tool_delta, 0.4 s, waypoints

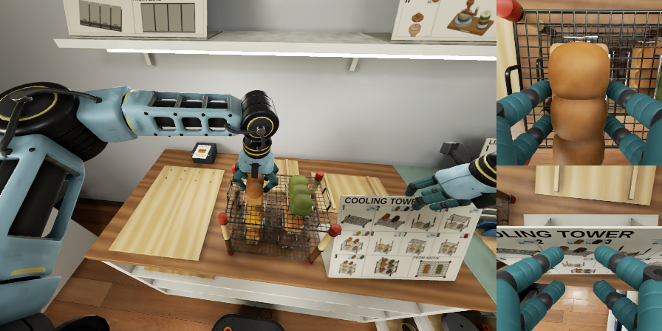R 446 357 244, 1 97 24, 100 0 -1, 26, tips 18 -21 131, 19 21 131, -19 21 131, -19 -22 131. L 20 361 305, 2 99 14, 99 0 -11, 45, tips 18 30 131, 19 -31 131, -19 -31 131, -19 30 131. Base. Head 6 44. Camera 1519, 0 70 72, 100 0 0

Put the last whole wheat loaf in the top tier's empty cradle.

Rt500500500i500500500m500500500r500500500 L495501525500500500496t500499500i500503500m500503500r500496499 B500500500 E500500
